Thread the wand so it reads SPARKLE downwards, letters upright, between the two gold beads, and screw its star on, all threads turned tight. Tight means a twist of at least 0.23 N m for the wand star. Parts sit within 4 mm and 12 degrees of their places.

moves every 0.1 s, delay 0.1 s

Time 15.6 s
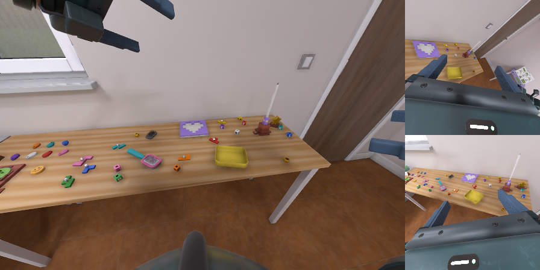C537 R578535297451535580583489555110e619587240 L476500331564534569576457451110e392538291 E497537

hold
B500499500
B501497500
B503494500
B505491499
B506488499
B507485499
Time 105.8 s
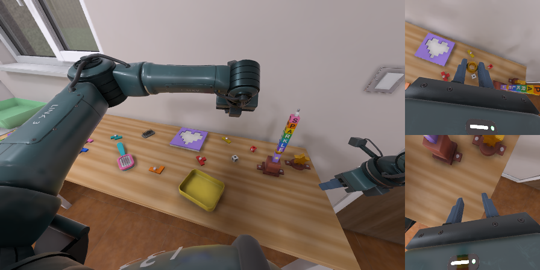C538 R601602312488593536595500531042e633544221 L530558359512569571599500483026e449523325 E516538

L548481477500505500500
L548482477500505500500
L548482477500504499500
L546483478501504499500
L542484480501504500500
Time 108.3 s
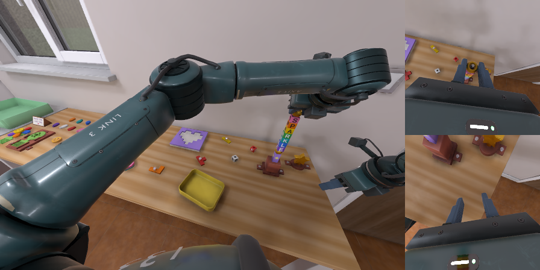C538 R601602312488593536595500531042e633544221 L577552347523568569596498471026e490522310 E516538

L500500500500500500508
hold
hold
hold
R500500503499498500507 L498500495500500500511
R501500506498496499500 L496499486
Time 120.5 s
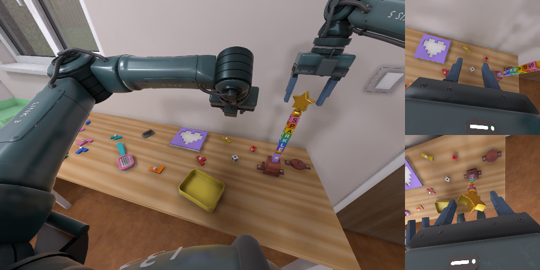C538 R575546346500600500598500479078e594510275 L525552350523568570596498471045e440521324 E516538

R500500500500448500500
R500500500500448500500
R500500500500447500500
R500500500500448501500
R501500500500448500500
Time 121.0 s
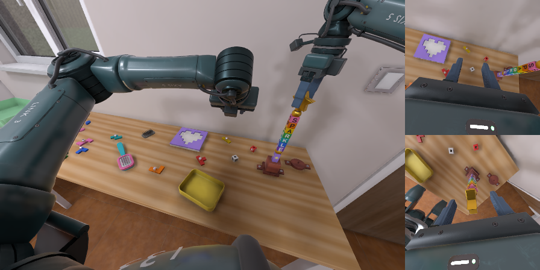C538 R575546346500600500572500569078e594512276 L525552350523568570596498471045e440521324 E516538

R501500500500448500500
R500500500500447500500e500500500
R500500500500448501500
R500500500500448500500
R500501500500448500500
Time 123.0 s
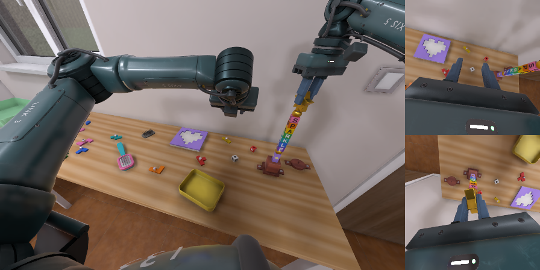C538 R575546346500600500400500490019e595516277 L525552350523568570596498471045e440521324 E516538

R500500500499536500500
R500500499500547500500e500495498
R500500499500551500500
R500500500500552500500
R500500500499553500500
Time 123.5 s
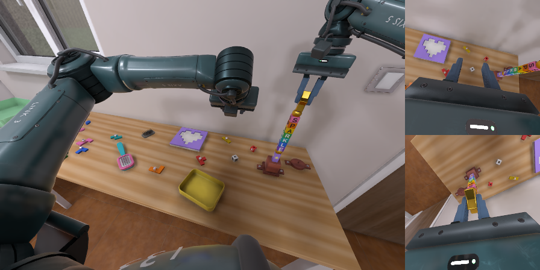C538 R575546346500600500421500562019e595514277 L525552350523568570596498471045e440521324 E516538

R500500500500552500500
R500500500500553500500
R500500500500553500500
R499500500500552500500
R500500500500552500500
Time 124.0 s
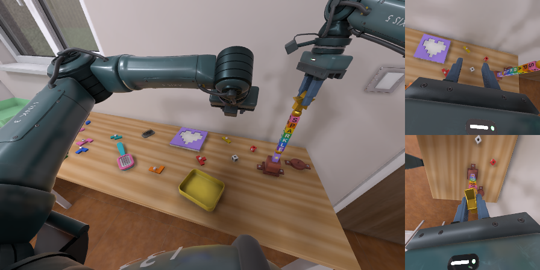C538 R575546346500600500508500600019e595513276 L525552350523568570596498471045e440521324 E516538

R500500501500552500500
R500500501500552500500e499494497
R500500500501553500500
R500500500501552500500
R500500501501552500500
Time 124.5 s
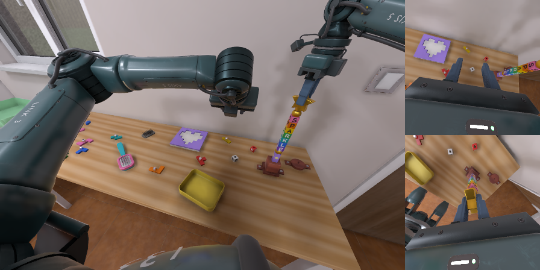C538 R575546346500600500591500542019e594511276 L525552350523568570596498471045e440521324 E516538

R500499501501552500500
R500499501501552500500
R500499501501552500500
R500499501501553499500
R500499501501553499500
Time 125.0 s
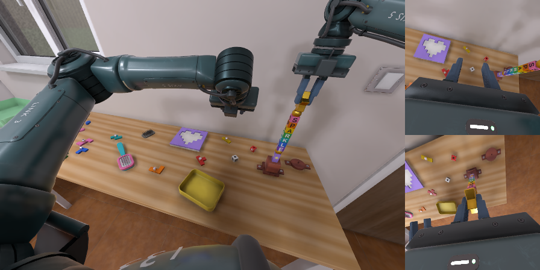C538 R575546346500600499590500457019e594510275 L525552350523568570596498471045e440521324 E516538

R500499501501553499500
R500499500501552499500e498493497
R500499500501552499500
R500499500501552499500
R500499501500552499500
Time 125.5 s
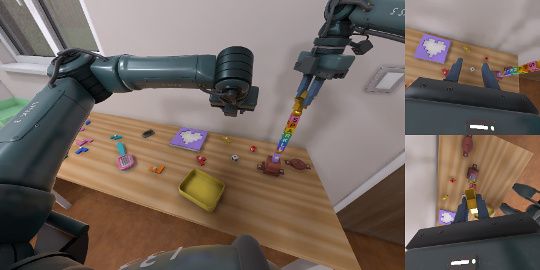C538 R575546346500600500505500400019e593507274 L525552350523568570596498471045e440521324 E516538

R501499501500553500500
R500499500500552500500
R500499500500550499500
R500499500500542499500e496492497
R500499500500531500500
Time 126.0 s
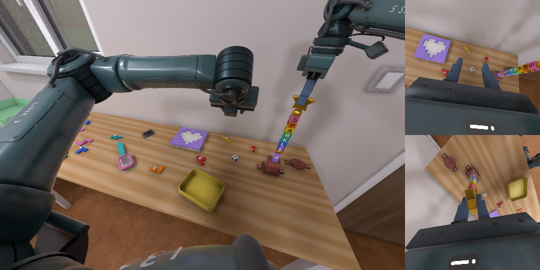C538 R575546346500600500429500430019e592505274 L525552350523568570596498471045e440521324 E516538

R500499500500516500500
R500499500500505500500
hold
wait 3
R500499499
hold
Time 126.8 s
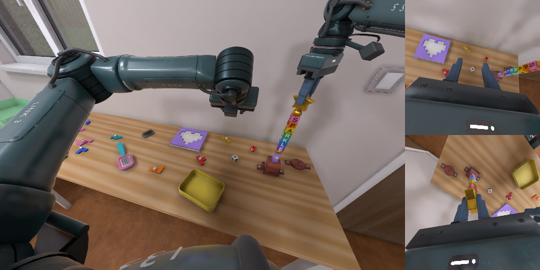C538 R575546346500600500416500446019e591504273 L525552350523568570596498471045e440521324 E516538

hold
R500499500
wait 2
R500500500500500500540
R500500500500499500540
R500500500500499500540
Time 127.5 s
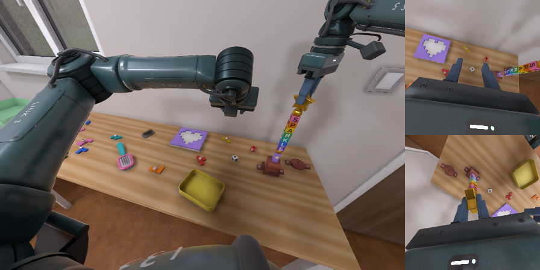C538 R575546346500600500416500446024e591504273 L525552350523568570596498471045e440521324 E516538

R500500500500497500540
R500500500500488500536
R500500500500478500500
R500500500500465500500
R500500500500454500500
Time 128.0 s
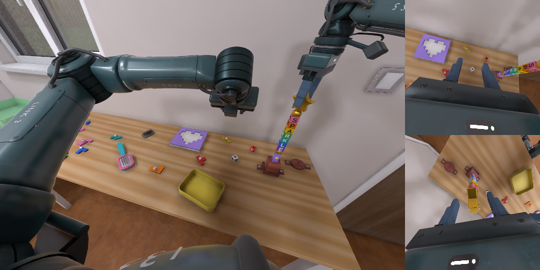C538 R575546346500600500427500432069e592504273 L525552350523568570596498471045e440521324 E516538

R500500500500449500500
R501501500500447500500
R501501500501448500500
R500500500501448500500
R499500500500448500500
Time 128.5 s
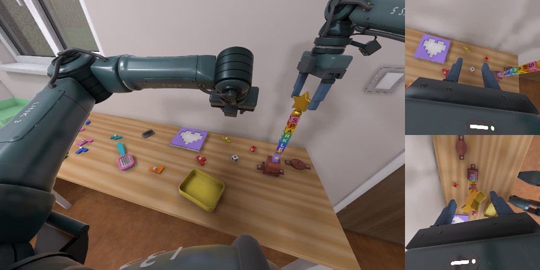C538 R575546346500600500510500400078e593507274 L525552350523568570596498471045e440521324 E516538

R500500500500448499500
R500500500500448499500
R500500499500448500500
R500501500500448500500
R500501500500447500500
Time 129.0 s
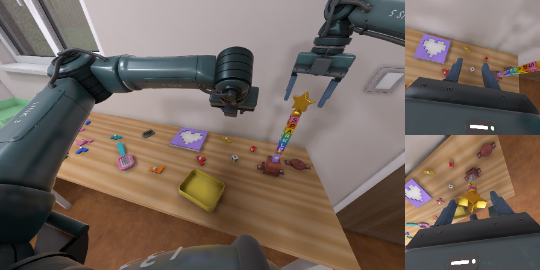C538 R575546346500600500588500452078e594509275 L525552350523568570596498471045e440521324 E516538

R500500500500448500500
R500500500500448500500
R500500500500448500500
R500500500500448501500
R500500500500448500500e500500500
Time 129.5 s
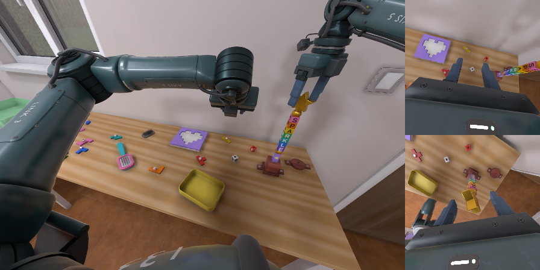C538 R575546346500600500589500545078e595512276 L525552350523568570596498471045e440521324 E516538

R501500500500448500500
R500500500500447500500
R500500500500448500500
R500500500500448500500
R500500500500448500500
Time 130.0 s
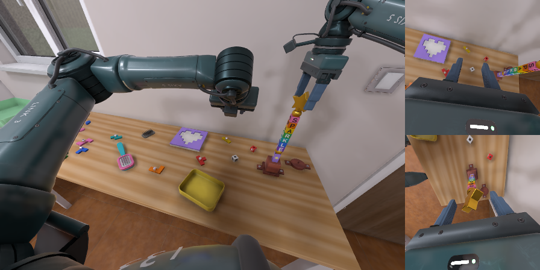C538 R575546346500600500512500599078e595513276 L525552350523568570596498471045e440521324 E516538

R500500500500448500500
R500500500500448500500
R500500500500448500500
R500501500500448500460
R500501500500448500460
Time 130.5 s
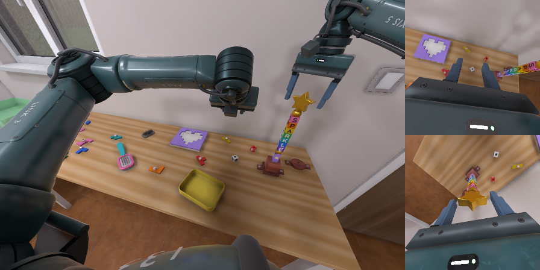C538 R575546346500600500425500566078e595515277 L525552350523568570596498471045e440521324 E516538

R500500500500450500460
R500500500500459500500
R500500500500470500500
R500500500500483500460
R500500500500494500460
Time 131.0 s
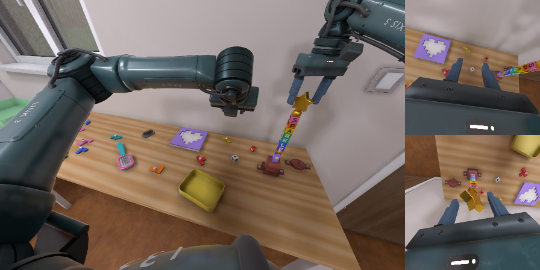C538 R575546346500600500400500492061e595516277 L525552350523568570596498471045e440521324 E516538

R500500500500500500463
hold
hold
hold
hold
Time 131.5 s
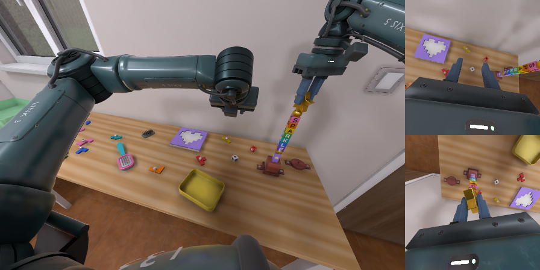C538 R575546346500600500401500487019e595516277 L525552350523568570596498471045e440521324 E516538

hold
R500500500500500500495
hold
R500501500
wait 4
R500501500499511500500
R500501500499523500500
R500501500500536500500e501496497
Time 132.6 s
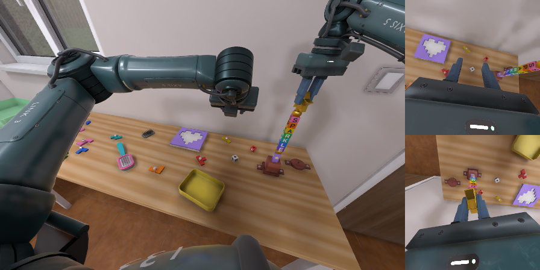C538 R575546346500600500400500498019e595516277 L525552350523568570596498471045e440521324 E516538

R500501500500547500500
R500501500499552500500
R500501500499552500500
R500501500500552500500
R500501500500552500500
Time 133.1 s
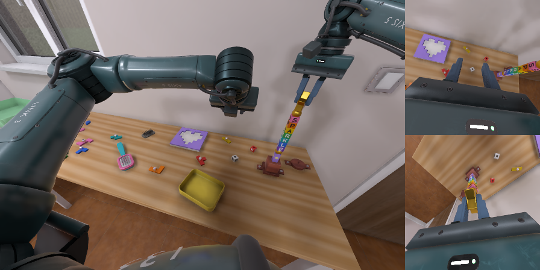C538 R575546346500600500435500576019e595514277 L525552350523568570596498471045e440521324 E516538

R500501500500552500500
R500501500500552500500
R500500500500553500500
R500500501500552500500
R500500501500552500500e499495497
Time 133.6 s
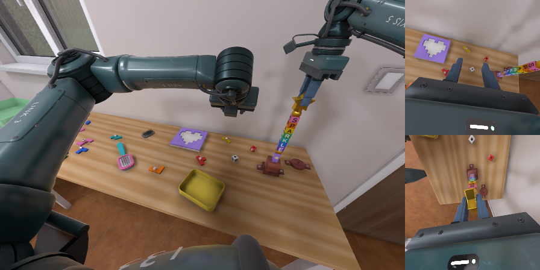C538 R575546346500600500526500596019e595513276 L525552350523568570596498471045e440521324 E516538

R500500501500552500500
R500500500500553500500
R500500500500553500500
R500500500501552500500
R500500501501552500500
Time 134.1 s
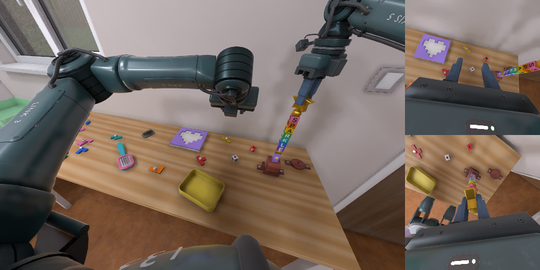C538 R575546346500600500595500532019e595511276 L525552350523568570596498471045e440521324 E516538

R500500501500552500500
R500500501500552500500
R500500500501553500500e500493497
R500500500501552500500
R500500501500552500500
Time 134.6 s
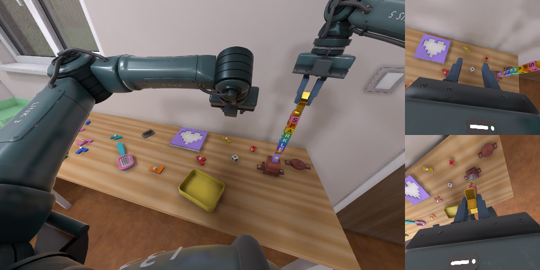C538 R575546346500600500574500432019e594509275 L525552350523568570596498471045e440521324 E516538

R500500501500552500500
R500500501500552499500
R500500500501552499500
R500500500501553499500
R501499501500553500500
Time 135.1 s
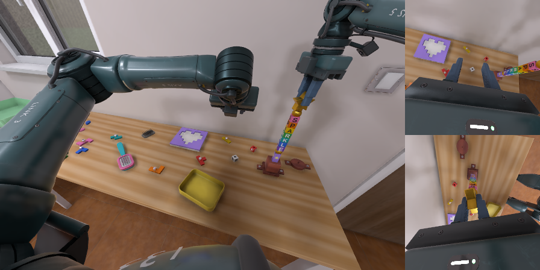C538 R575546346500600500496500400019e593507274 L525552350523568570596498471045e440521324 E516538

R501499501500553500500
R500499500500550499500e497492497
R499499500501541499500
R500499500500530500500
R500499500500516500500
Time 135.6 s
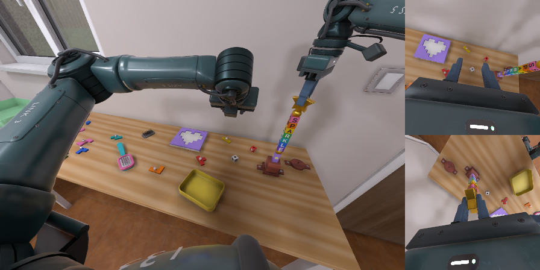C538 R575547346500600500421500439019e592505273 L525552350523568570596498471045e440521324 E516538

R500499500500505500500
hold
hold
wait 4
R500498500501500500540
R500498500501499500540
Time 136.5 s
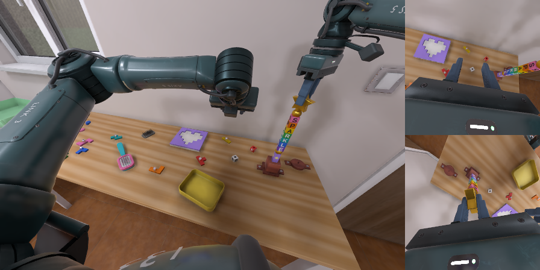C538 R575547346500600499416500446019e592504273 L525552350523568570596498471045e440521324 E516538

R500499500500499500540
R500501500500497500540
R500501500500488500539
R500500499500478500500
R500500500500464500500
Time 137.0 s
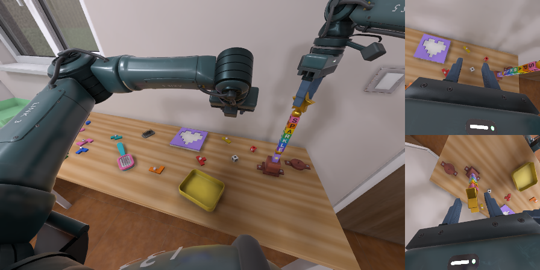C538 R575546346500600500420500439057e592505273 L525552350523568570596498471045e440521324 E516538

R500501500500453500500
R500501500500449499500
R500501500500449499500
R500500500500448500500
R500500500500447500500
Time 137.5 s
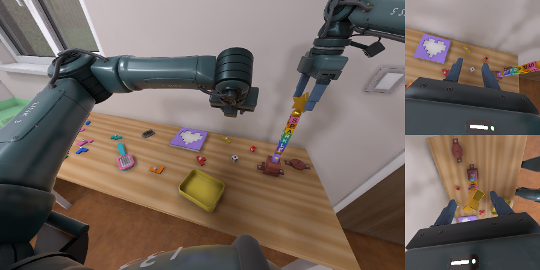C538 R575546346500600500490500401078e593507274 L525552350523568570596498471045e440521324 E516538

R500500500500447500500
R500500500500448500500
R500500500500448500500
R501501500500448500500
R500501500500449500500
